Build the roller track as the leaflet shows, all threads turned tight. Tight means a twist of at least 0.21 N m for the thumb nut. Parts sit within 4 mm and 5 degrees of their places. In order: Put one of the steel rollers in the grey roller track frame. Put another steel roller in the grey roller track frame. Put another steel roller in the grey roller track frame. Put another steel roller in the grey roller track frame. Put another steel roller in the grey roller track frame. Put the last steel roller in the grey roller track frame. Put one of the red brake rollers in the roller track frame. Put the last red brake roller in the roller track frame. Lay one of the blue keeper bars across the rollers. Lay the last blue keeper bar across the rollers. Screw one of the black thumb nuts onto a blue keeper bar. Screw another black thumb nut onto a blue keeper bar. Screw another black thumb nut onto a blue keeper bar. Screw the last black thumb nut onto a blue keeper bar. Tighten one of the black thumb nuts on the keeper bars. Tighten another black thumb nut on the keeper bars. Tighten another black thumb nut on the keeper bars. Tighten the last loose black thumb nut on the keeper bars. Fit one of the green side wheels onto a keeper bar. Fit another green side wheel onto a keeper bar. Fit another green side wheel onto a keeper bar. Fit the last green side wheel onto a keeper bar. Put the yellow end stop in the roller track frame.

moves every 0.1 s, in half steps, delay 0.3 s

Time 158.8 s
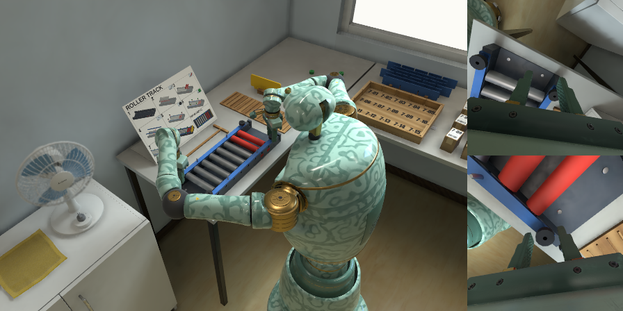C543 R531781580500600500467500594041e599727604 L432770506500600499409500541042e447721438

R501498498500392500500 L496502525502466501500
R501498498500390500500 L497500508
R501498498500390500500
R500498500500390500500
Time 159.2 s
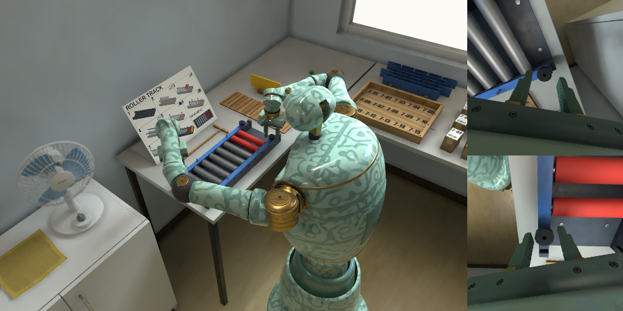C543 R531782580500600500405500532041e599725604 L430773523501600500404501473042e452723454

R500498500500392500500
R501500498500398500500
R501500498500436500500
R501498498500474500500
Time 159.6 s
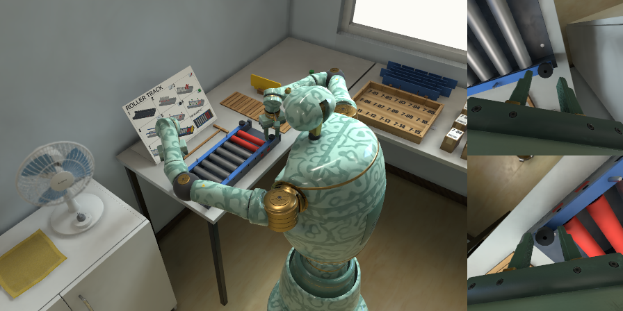C543 R531781580500600500407500464041e599722604 L430773524501600500405501468042e453723456

R500498500
hold
hold
hold
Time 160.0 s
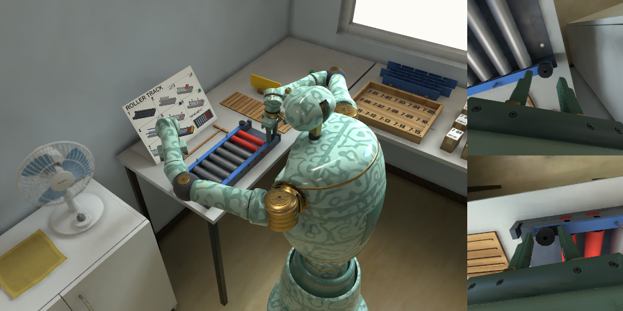C543 R531781580500600500443500418041e599721604 L430773524501600500405500468042e453723456

L501498498
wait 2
L501518498500494500500
L500536500500488500500
L500542500499486502500
L502534501500486500500
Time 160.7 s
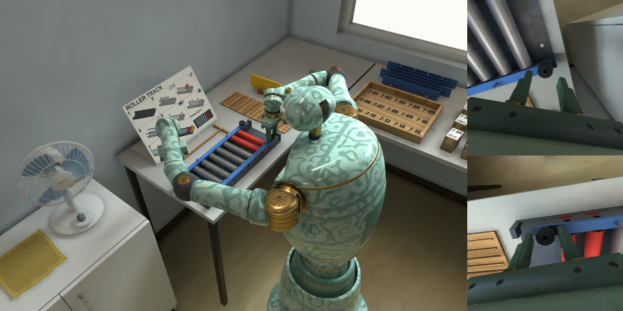C543 R531781580500600500443500418041e599721604 L430773524501600500405500468042e453723456

L503522500500488500500
L501514498500488500500
hold
hold
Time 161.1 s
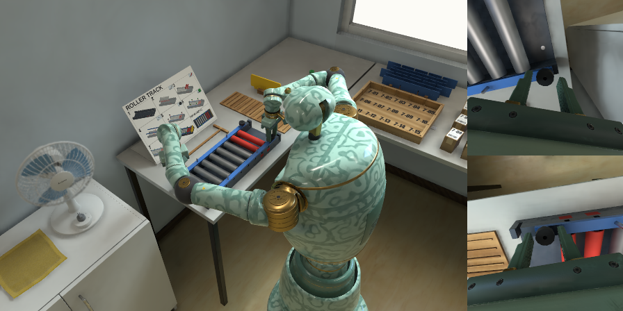C543 R531781580500600500443500418041e599721604 L430780524500600500409500459042e453728456

hold
R501500498500516500460 L501500498502516501460
R501500498500538500500 L500500500502538501500
R501500498500570500500 L500500500500570500500
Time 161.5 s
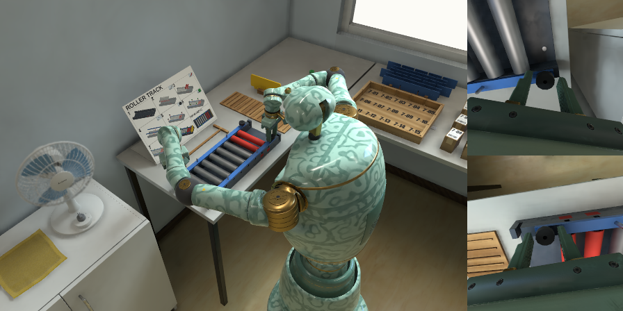C543 R531781580500600500443500418041e599721604 L430782524500600500411500454042e453730456

R501500498500596500500 L500500500500596500500
R501500498500610500500 L500500500500608500500
R501500498500612500500 L500500500502612501500
R501500498500612500500 L500500500502612501500
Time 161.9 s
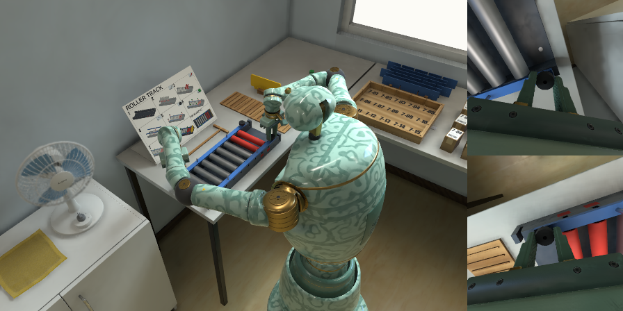C543 R531781580500600500423500436029e599722604 L430783524500600500402500480028e453729455

R501500498500612500500e500506500 L502500501502612501500
R501500498500612500500 L502500501500612503500
R498500499500612500500 L502500501500612503500
R498500499500612500500 L502500501502612501500
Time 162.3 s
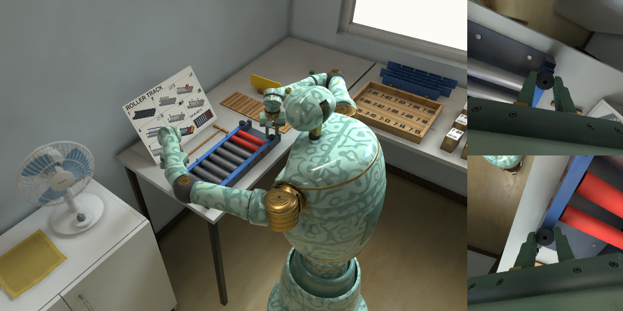C543 R531781580500600500401500512029e599725604 L430783524501600500418500557028e453725455

R498500499500612500500 L503500500502612501500
R498500499500612500500 L503500500502612501500
R498500499500612500500 L503498500502612501500
R500500500500612500500 L503498500501614498500
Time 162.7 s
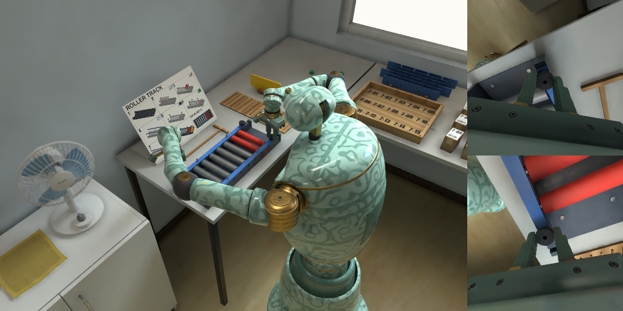C543 R531781580500600500441501581029e599727604 L430783524501600500486500599028e453722456

R500500500500612500500 L503498500501612498500
R499500502500612500500 L503498500500612500500
R499500502500612500500 L501498498502612501500
R499500502500612500500 L501498498501612498500
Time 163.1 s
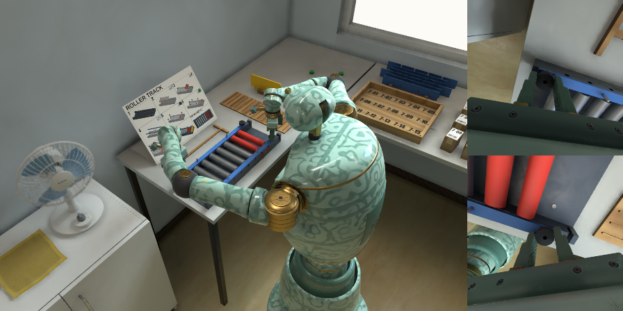C543 R531781580500600499519501598029e599730604 L430783524501600500563500578028e453719456

R499500502501612498500 L501498498500612500500
R499500502501612498500 L501498498500612500500
R499500502501612498500 L501498498500612500500
R500500503501612498500 L501498498500612500500
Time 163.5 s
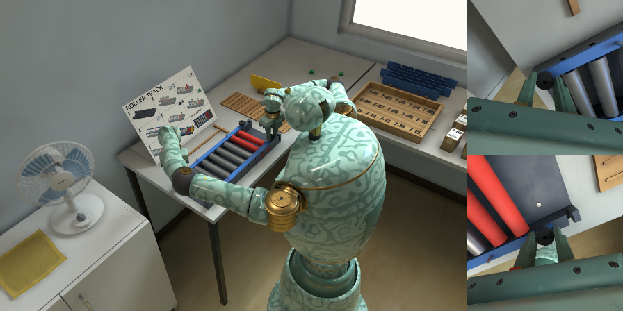C543 R531782580500600499579501561029e599733603 L430783524501600500599499516028e453717456

R500500503501614498500 L501498498500612500500
R502500501501614498500 L500498500500612500500
R502500501501612498500e498514496 L500498500502612501500
R502500501501612498500 L500498500502612501500
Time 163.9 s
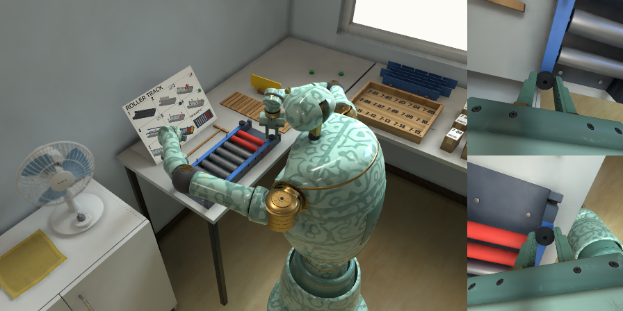C543 R531782580500600499599500484029e599737602 L430783524501600499579499439028e453715457

R502500501501606498500 L500498500500604503500
R502500501500566500500 L500498500500566503500
R502500501500524500500 L500498500502526501500
hold
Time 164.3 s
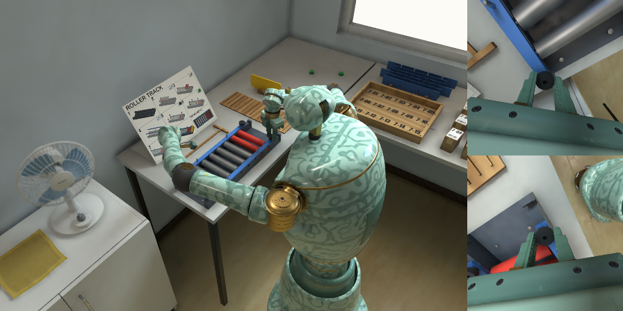C543 R531782580500600500546500411029e599741601 L430783524501600499499499400028e453714457

hold
R502500501500482500512 L500498500500482500513
R502500501500462500500 L500498500500462500500
R502500501500430500500 L500498500500432500500e498512496
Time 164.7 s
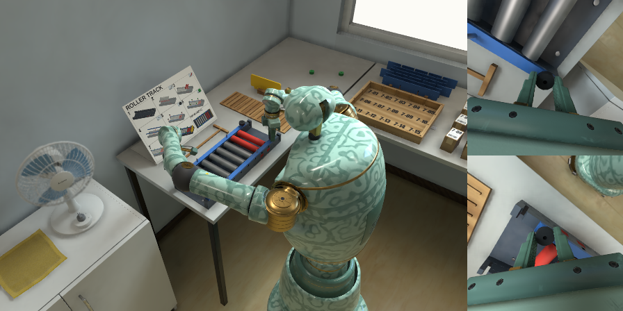C543 R531782580500600500517500402029e598743601 L430783524500600499469499405028e453713457

R501498498500404500500 L501498498500408500500
R501498498500394500500 L501500498501396498500
R501498498500392500500 L503500500501394498500
R501498498500392500500 L500500500500394500500
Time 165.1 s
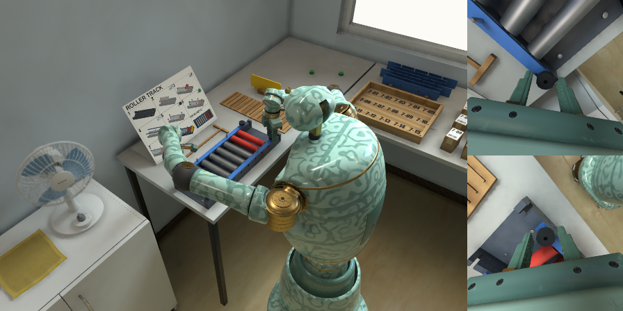C543 R531782580500600500535500406041e599741601 L430783524500600499488499401041e453714457

R500498500500392500500 L500498500499394502500
R500498500500392500500 L503498500500394500500
R500498500500390500500 L503498500500394500500
R501500498500390500500 L501500498500394500500
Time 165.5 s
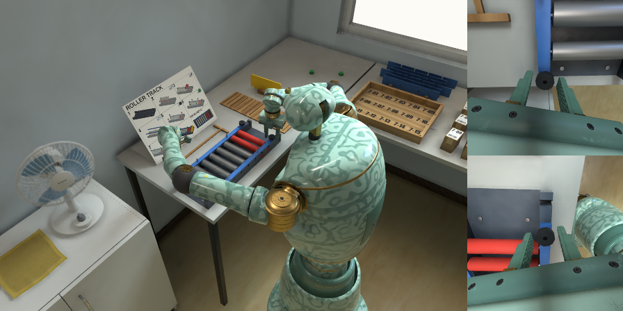C543 R531782580500600499591500458041e599736602 L430783524501600499559499420041e453716457

R501500498500392500500 L500500500500394500500
R501498498499392502500 L500500497500394500500
R500498500499392502500 L501498498500392500500
R500498500500392500500 L501498498500394500500
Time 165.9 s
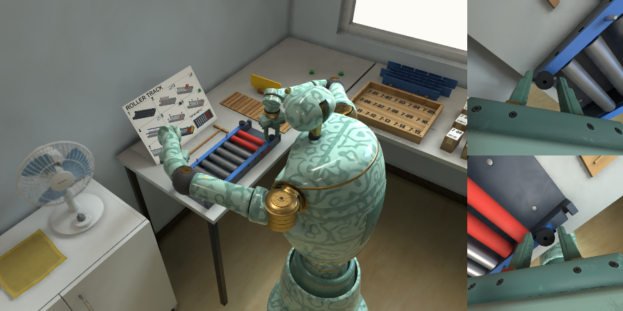C543 R531782580500600500589500546041e599732603 L430783524501600499600499494041e453717456

R500498500500390500500 L500498500500394500500
R501500498500390500500 L500500500500394500500
R501500498500392500500 L501500498500394500500
R500498500500392500500 L501498498500392500500e500518497
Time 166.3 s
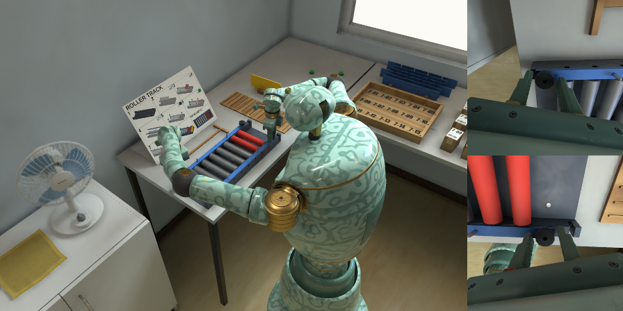C543 R531782580500600499540501592041e599729604 L430783524501600500581499559041e452719456

R500498500500392500500 L500498500500394500500
R501498498500392500500 L500500500500394500500
R503500500500392500500 L503500500500394500500
R502498501498392499500 L503500500501394498500
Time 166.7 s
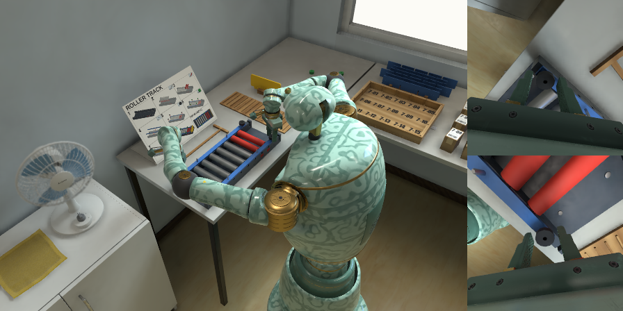C543 R531782580500600500453500588041e599727604 L430783524501600500506500600041e452721455

R500498500498390499500 L501498498501394498500
R501498498500390500500 L500500500498394499500
R501500498500392500500 L500498500498394499500
R501500498500392500500 L501498498500394500500
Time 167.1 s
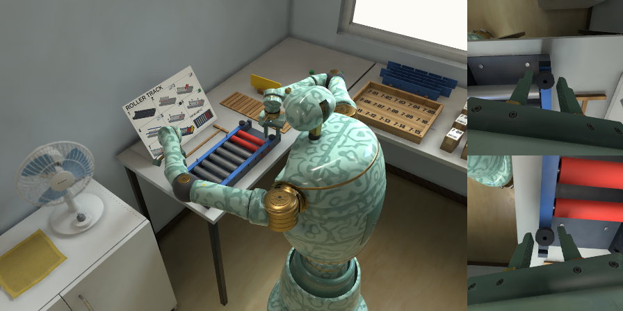C543 R531782580500600500404500528041e599724604 L430783524500600501434500575041e452724455

R500498500500398500500 L501500498500394500500
R500498500500436500500 L501500498500394500500
R500500500500476500500 L501498498500400500500
R501500498 L501500498500438500500
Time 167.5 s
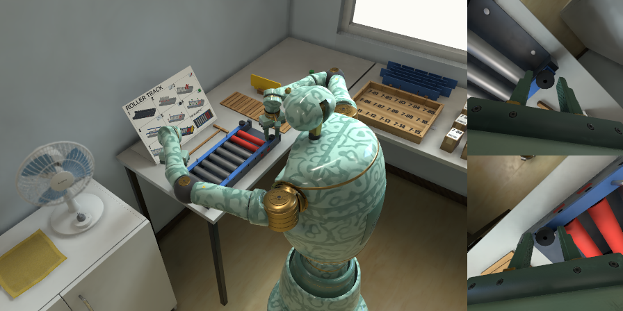C543 R531782580500600500409500459041e598722604 L430783524500600500401500517041e453727455

R501498498 L500500500500476500500
L500498500
hold
R501500498500504500460 L501498498500504500460
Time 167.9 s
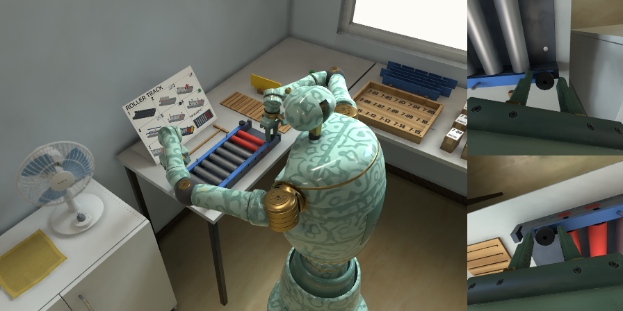C543 R531782580500600500431500427041e598721604 L430783524500600500415500447041e453729455

R501500498500516500500 L500500500500518500500
R500500500500536500500 L500500500500536500500
R500500500500568500500 L500500500500568500500
R500500500500596500500 L500500500500596500500
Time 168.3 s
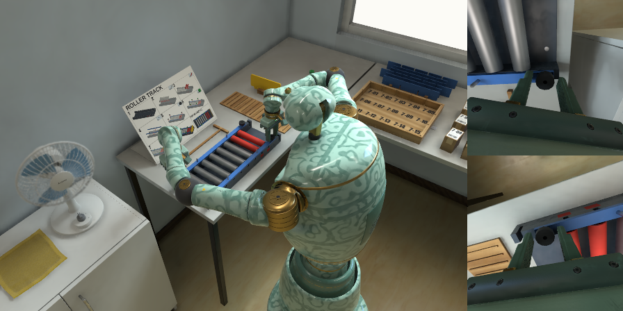C543 R531782580500600500430500428036e598721604 L430783524500600500417500444039e453729456

R500500500500610500500 L500500500500610500500
R500500500500612500500 L500500500500612500500
R500500500500612500500 L502500501502612501500
R500500500500612500500 L502500501502612501500
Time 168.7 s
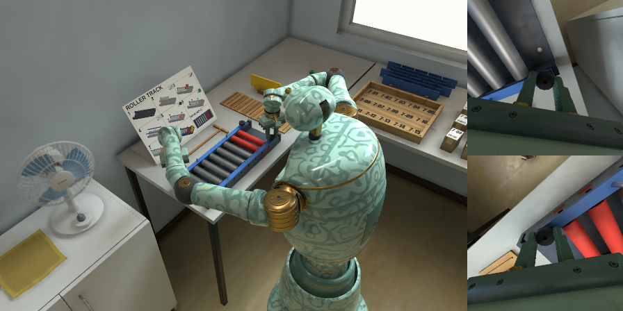C543 R531782580500600500406500466028e598723604 L430783524500600500401500487028e453727455

R500500500500612500500 L502500501500612500500
R500500500500612500500e500506500 L502500501500612500500
R500500500500612500500 L502500501502612501500
R500500500500612500500 L503500500502612501500
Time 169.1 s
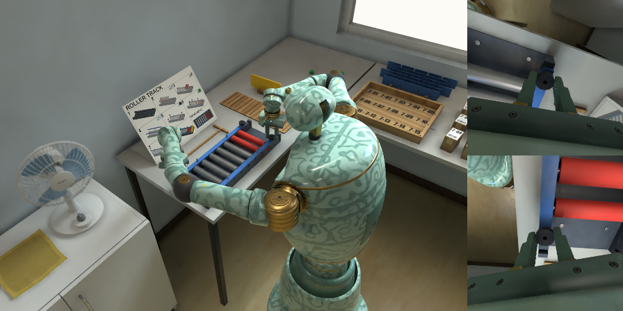C543 R531782580500600500412501547028e599726604 L430783524501600500423500564028e453724455

R500500500500612500500 L503500500502612501500
R500500500501610498500 L503500500502612501500
R500500500501612498500 L503498500502612501500
R500500500500612500500 L503498500502612501500
